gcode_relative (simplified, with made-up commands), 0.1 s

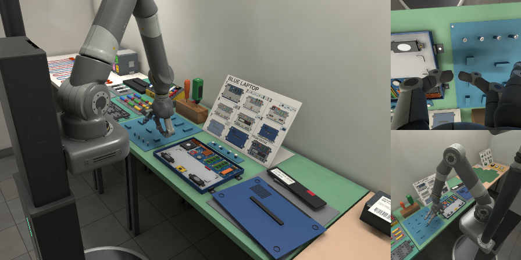R 443 168 54, 6 3 -100, 8 100 3, 9, tips 0 -17 158, 30 125 157, 0 15 160, -30 125 157. Base. Camera -225 -868 737, 56 68 -47, 79 -61 5

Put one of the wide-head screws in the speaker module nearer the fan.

G91 G1 X-14.6 Y13.6 Z-0.2 A-0.4 B0.5 C5.7 S9.9
